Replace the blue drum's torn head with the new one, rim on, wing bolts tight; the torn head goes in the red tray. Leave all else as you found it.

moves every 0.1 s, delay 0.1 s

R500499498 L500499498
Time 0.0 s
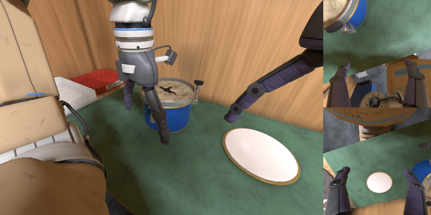C535 R537530274500600500436500577126t500426646i500574647e553488218 L488548307500600500564500424126t500575646i500426647e432485317 E550534

R500498498 L500497498
R499494498e500496501 L499493498e497492494
R499488498e499490501 L499488498e494485489
R499483498e499485501 L499483498e494480489
R500480498e499483501 L500480499e496477489
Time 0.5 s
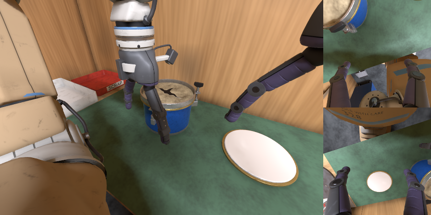C535 R537530274500600500436500577126t500426646i500574647e553489218 L488548307499600500564500423126t500575646i500426647e431485314 E550534

R500475498e499482501 L500475499e496474487
R500472498e500481501 L500472498e497473486
R500474498e499481501 L500473498501500499500e498475489
R500477499e499482501 L500477499e499477493
R500480499e499482502 L500480499e500478497
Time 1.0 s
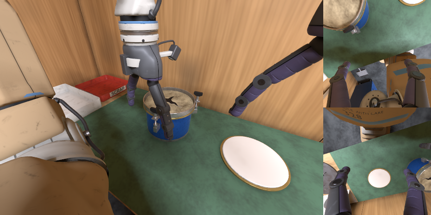C535 R539528275500600500436500577126t500426646i500574647e555489219 L490546309500600501564500424126t500575646i500426647e431482309 E550534

R500480498e499481501 L500480499e501478498
R500478498e498480500 L500478498e501478499
R500479498e497479499 L500478498e502479500
R500478498e497479499 L500477498e502479500
R499478498e497479499 L500478499e502479501
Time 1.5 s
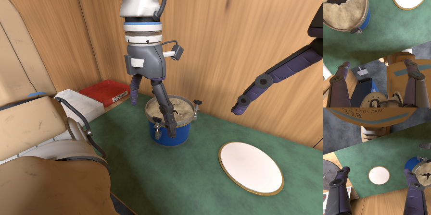C535 R540528276500600500436500577126t500426646i500574647e555490220 L492547310500600501564500423126t500575646i500426647e432482308 E550534

R500478498e497479499 L500478499e502479501
R500479499e497479499 L500479498e502479502
R500479498e497479499 L500479498e502479501
R500479498e498479499 L499478498e502479500
R500478498e498480500 L499478498e502479501
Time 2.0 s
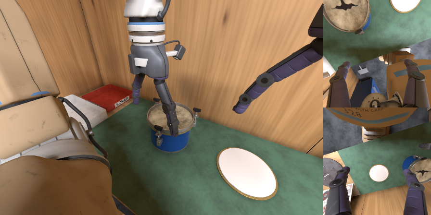C535 R541528277500600500436500577126t500426646i500574647e555489219 L493547311500600501564500423126t500575646i500426647e433482310 E550534

R500478498e499480500 L500479498e502479501
R500480498e498480500 L500480499e502479502
R500479499e498479500 L500478499e502478501
R500478498e499479500 L500478498500500500500e502478501
R500477498e499479501 L500477498e503478501
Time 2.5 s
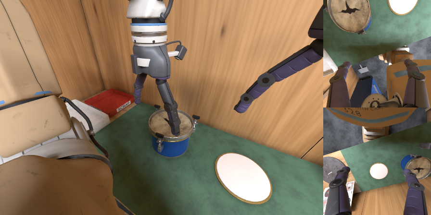C535 R542529278500600500436500577126t500426646i500574647e555489219 L494547312500600501564500423126t500575646i500426647e434482311 E550534

R500479498e498479500 L500478498e502479502
R500483498e497479499 L500482499e502480504
R500488498e498482500 L500488499e501484505
R500492498e499491501 L500493498e501491503
R500497498 L500496498500500500500
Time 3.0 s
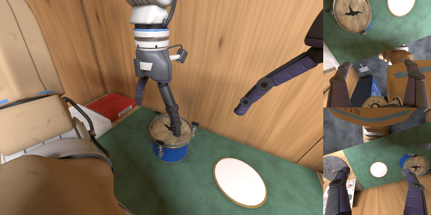C535 R543531279500600500436500577126t500426646i500574647e554488219 L494549312500600500564501424126t500575646i500426647e435482312 E550534

hold
hold
hold
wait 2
Re497498498
Rt500503500i500497500 L500499499t500497500i500504500
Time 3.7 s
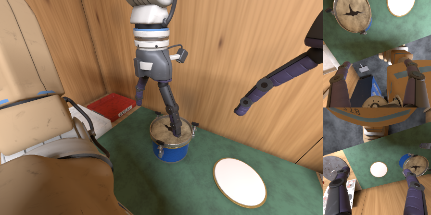C535 R543531279500600500436500577126t500426646i500574647e554487219 L494549312500600500564500423126t500575646i500426647e435481312 E550534

R497500499501505500500t500512500i500488500 L503500506500495500500t500488500i500512500
R494503500501512500500t500512500 L506502516500490500500t500488500i500512500e512501510
R495503500500510500500t500510499i500490499 L505502514500492500500t500490500i500511500e510502510
Rt500507500i500490500 L502500506t500493500i500511500e505501505
Rt500505500i500489500 Lt500495500i500511500
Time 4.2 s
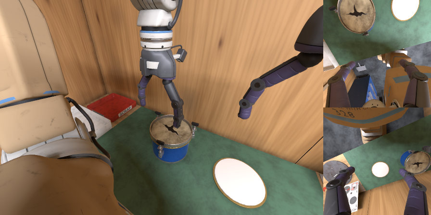C535 R541532279500600500445500583106t500439646i500561647e552486218 L496550317500600500571500430106t500561646i500439647e438482315 E550534

Rt500505500i500488500 Lt500495500i500511500
Rt500506500i500489500 Lt500494500i500511500
Rt500507500i500488500 Lt500493500i500511500
R500498498t500508500i500488500 Lt500492500i500511500
R500498497t500508500i500488500 L500498497t500492500i500512500
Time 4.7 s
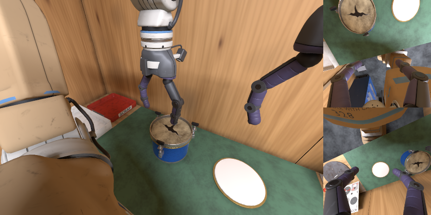C535 R541532279500600500445500584079t500449646i500544647e552486218 L496550318500600500572500430079t500551646i500456647e438482315 E550534

R500498496t500508500i500488500 Lt500492500i500512500
Rt500508500i500488500 Lt500492500i500512500
Rt500509500i500488500 Lt500492500i500513500
Rt500512500i500487500 Lt500488500i500513500
Rt500512500i500494500 Lt500488500i500506500
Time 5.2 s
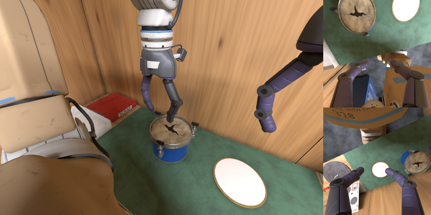C535 R541531279500600500445500584047t500462646i500526647e552485217 L496549317500600500572500430048t500539647i500474647e438482315 E550534

Rt500512500i500495500 Lt500487499i500505499
Rt500513500 Lt500487499
Rt500507498i500486496 Lt500492497i500514495
Rt500503500i500499500 Lt500498500i500501500
Rt500502500 Lt500493498i500510496
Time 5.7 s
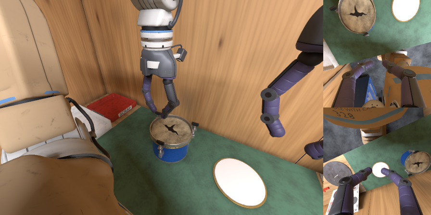C535 R541532279500600500445500584017t500481646i500515646e552485217 L496549317500600500572500430017t500519645i500486645e438482315 E550534

R499499498500502500500 Lt500502501i500495502
R498501499500505501500 Lt500497499i500504499
R496503501500511503500i500501500 Lt500487495i500518492
R494506502499518506500 Lt500501501i500498501
R493508503498524508500 Lt500504503i500489504
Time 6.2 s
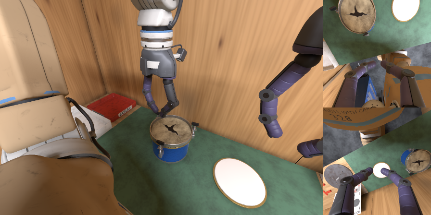C535 R540532279498600500453499588017t500483646i500516647e552485217 L496549317500600500572500430002t500513643i500494643e438482315 E550534

R491510505497531509500
R490513507495538509500
R490515508493545510500
R491517509492550511500
R492520510490554510500
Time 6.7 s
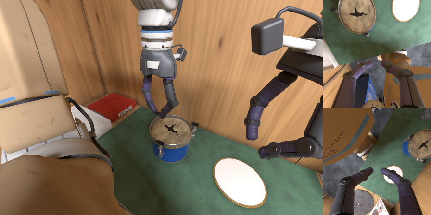C535 R535539283481598498514505599017t500483646i500517647e555487219 L496549317500600500572500430017t500517646i500484647e438482315 E550534

R495522511487557509500
R497524511484560509500
R501527509483563507500
R505529507481565505500
R508531504480564504500
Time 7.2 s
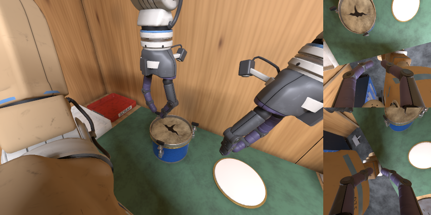C535 R532552290465593503590533529017t500483646i500517647e561490221 L496549317500600500572500430017t500517646i500484647e438482315 E550534

R511533501479565502500
R515534497480563500500
R518533493481561498500e509507503
R519532489482559496500e507506503
R520531486483556495500
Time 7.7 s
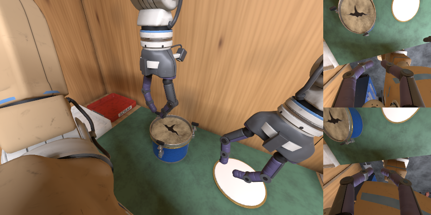C535 R539571291468595508554525419017t500483646i500517647e568494223 L496549317500600500572500430017t500517646i500484647e438482315 E550534

R521528483486552494500
R522524482488547492500
R521520481490543492500
R518516482492537492500
R517513483493531492500
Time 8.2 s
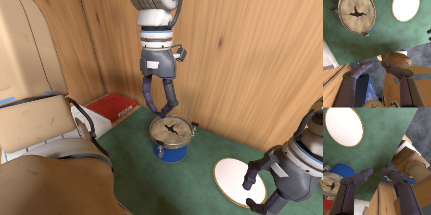C535 R551586283486599505466500406017t500483646i500517647e573498224 L496550317500600500572500430017t500517646i500484647e438482315 E550534

R515510485495525493500e503507504
R511507488497519494500e504506503
R508504491498513495500e502504503
R505501494499508497500e499502502
Re499501501
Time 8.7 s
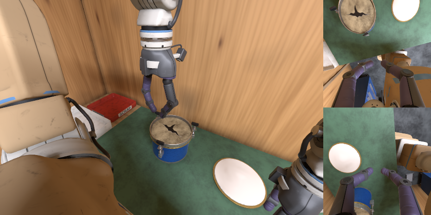C535 R559592276499600500429500430017t500483646i500517647e576501225 L496550317500600500572500430017t500517646i500484647e438482315 E550534

R500499498
hold
hold
E499500
E485506
E458516
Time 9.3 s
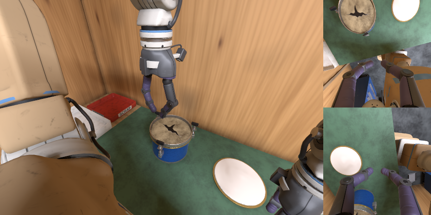C535 R559592276500600500427500431017t500483646i500517647e576501225 L496549317500600500572500430017t500517646i500484647e438482315 E550534

E423529
E392540
E374547
L500498498 E370549
E382544
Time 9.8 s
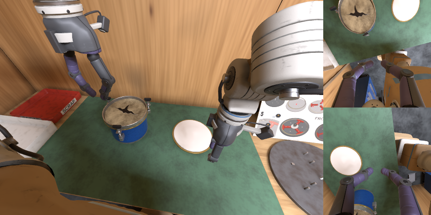C545 R531588300500600500467500406017t500483646i500517647e569497262 L456546307500600500596500471017t500517646i500484647e405478278 E523545

E408535
E444521
hold
hold
hold
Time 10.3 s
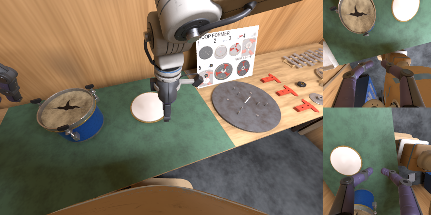C553 R502585308500600500506500400017t500483646i500517647e551494288 L429543286500600500599500510017t500517646i500484647e394475240 E500553

hold
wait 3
L500499500
L498497502502498499500
L495496505504497497500
L491494508506496495500
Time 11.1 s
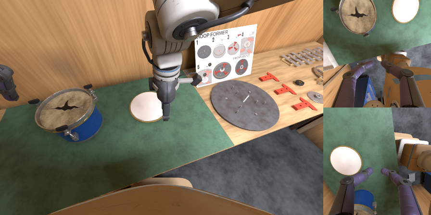C554 R501585308500600500506500400017t500483646i500517647e551494288 L428542287501600502599499512017t500517646i500484647e393475239 E500553

L486493511508494493500e484509488
L482492513509493491500e481513484
L479492516511492490500e477518483
L475493518513491489500e474522483
L471494519514490487500e470528483
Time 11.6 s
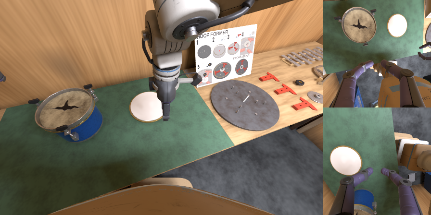C554 R501585308500600500506500400017t500483646i500517647e551494288 L419539295516597519595479523017t500517646i500484647e383482232 E500553

L469498520514490486500e470533485
L468502523514490485500e469540487
L469507524513490484500e471545493
L472512527513490484500e471551498
L478519531512492485500e475553506
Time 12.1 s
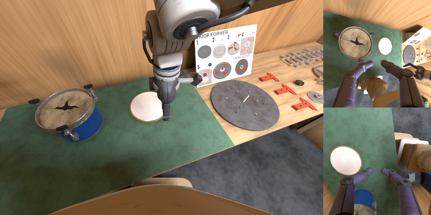C554 R501585309500600500506500400017t500483646i500517647e551494288 L402540308537581546579447530017t500517646i500484647e367501225 E500553

L487525535511493485500e479556515
L498530540509495485500e484558525
L512532543507498488500e490553535
L527533546505501491500e498550543
L545532542499503489500e505540551
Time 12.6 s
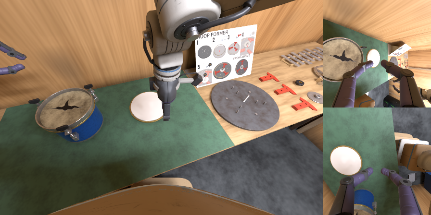C554 R502585309500600500506500400017t500483646i500517647e552494288 L400555330552560560560424525017t500517646i500484647e357531235 E500553

L562531530490504484500e510529554
L572529519482505483500e516518554
L575525510479506487500e521508553
L577523504479507492500e526500554
L572522500480506498500e530491552
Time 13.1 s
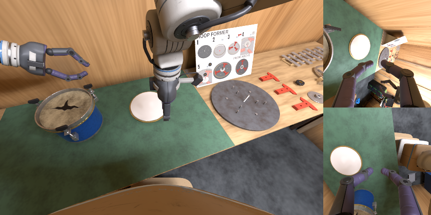C554 R502585308500600500506500400017t500483646i500517647e552494288 L435571342572557539542419541017t500517646i500484647e364544263 E500553

L566522496481506504500e535483550
L554521494483504510500e538476545
L543521493486502515500e540470539
L531520495489499518500e543465532
L517517499492497521500e543460525
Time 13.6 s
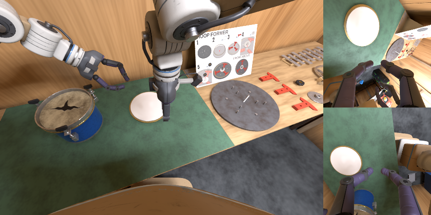C554 R501585308500600500506500400017t500483646i500517647e551494288 L464585340564576512556443560017t500517646i500483647e382535287 E500553

L504514504495494522500e543459518
L492510510499492523500e541460511
L483503513501489523500e539461505
L477498510497484519500e537467502
L475495503490477514500e533473499
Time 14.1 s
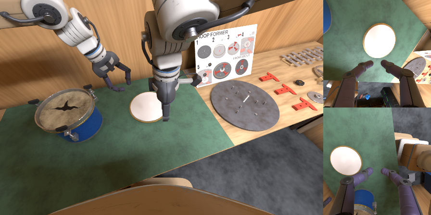C554 R501585308500600500506500400017t500483646i500517647e551494288 L460592345528595513562472573017t500517646i500483647e403513296 E500553

L474491500488472510500e529478498
L475486500489471509500e526482497
L477483500492473508500e524485497
L481482500494476507500e522487496
L485482500496480506500e519490497
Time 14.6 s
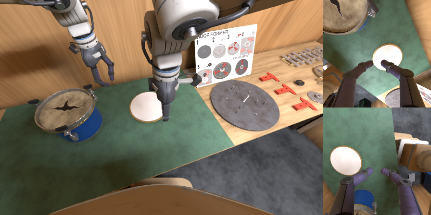C554 R501585308500600500506500400017t500483646i500517647e551494288 L446586346507600503522496598017t500517646i500483647e416501294 E500553

L488482501498483505500e516492498
L491486501499487504500e513495498
L494490500499491503500e510498499
L497494499e507500500
L500497498500498500500
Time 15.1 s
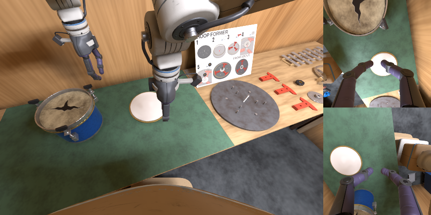C554 R501585308500600500506500400017t500483646i500517647e551494288 L440579347500600500497500600017t500517646i500483647e422496292 E500553

L501498498500499500500
hold
hold
B500502501
B502511509
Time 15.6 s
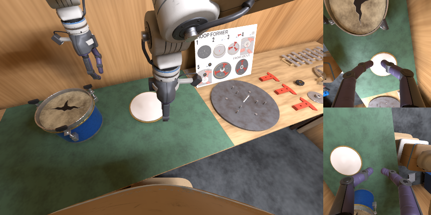C554 R501585308500600500506500400017t500483646i500517647e551494288 L440579347500600500496500600017t500517646i500483647e423496291 E500553

B503526523
B504539535
B505546540
B506544538
B505534530
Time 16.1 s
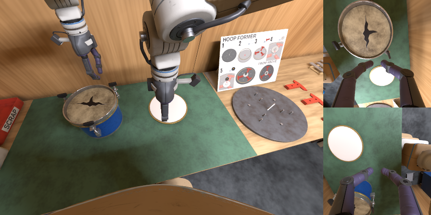C554 R501585308500600500506500400017t500483646i500517647e554494286 L439579347501600500495500600017t500517646i500483647e426496292 E500553

B502518517
hold
B500502501
B500502501
L494501500 B500503502
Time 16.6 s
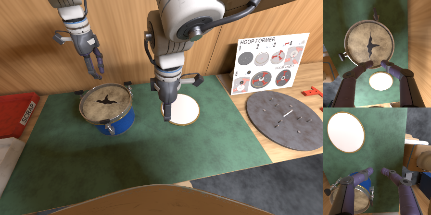C554 R501585308499600500506500400017t500483646i500517647e551494288 L440578347500600500496500600017t500517646i500483647e423496292 E500553

B501504503
B501505504
B501505504
B501505505
B501507506
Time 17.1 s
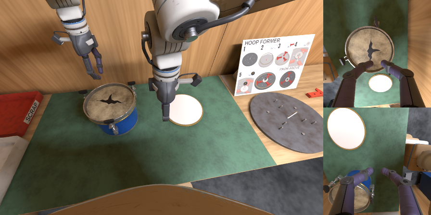C554 R501585308500600500506500400017t500483646i500517647e551494288 L440579347500600500496500600017t500517646i500483647e423496292 E500553

B501508507
B501508508
B501509508
B501510508
L501499498 B501510509
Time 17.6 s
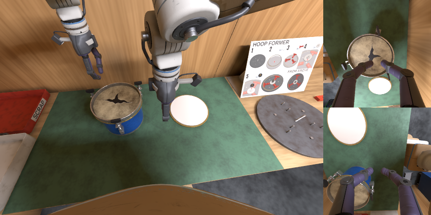C554 R501585308500600500506500400017t500483646i500517647e551494288 L440579347500600500496500600017t500517646i500483647e424496292 E500553

B502510509
B502511509
B502511509
B501511510
B501511510
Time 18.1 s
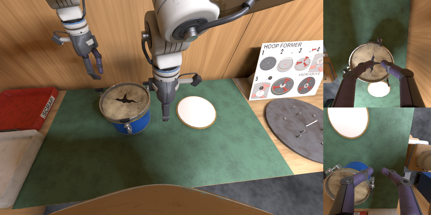C554 R501585308500600500506500400017t500483646i500517647e552494287 L440579347500600500496500600017t500517646i500483647e424496292 E500553

B501510509
B502510509
B502510509
B501511509
B501510508
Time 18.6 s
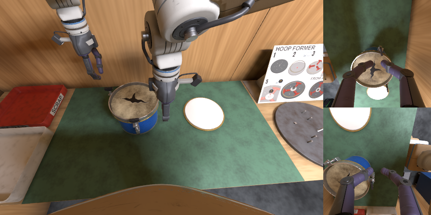C554 R501585308500600500506500400017t500483646i500517647e551494287 L440579347500600500496500600017t500517646i500483647e424496292 E500553

B501509508
B501509508
B501508507
B502507506
B501506506
